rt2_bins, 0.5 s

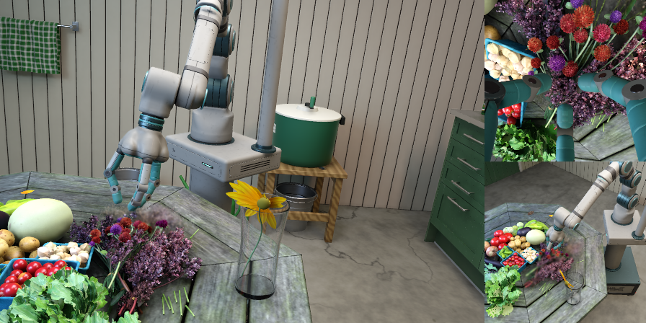R 554 309 903, 29 4 -96, -60 78 -15, 38, tips 0 -29 179, 25 14 179, -25 14 179. Camera 1110 1178 1365, -69 -64 -32, -70 71 10

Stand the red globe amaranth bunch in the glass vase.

0 141 120 118 134 136 111 203 128 128 128 128 128 128 128 128 128
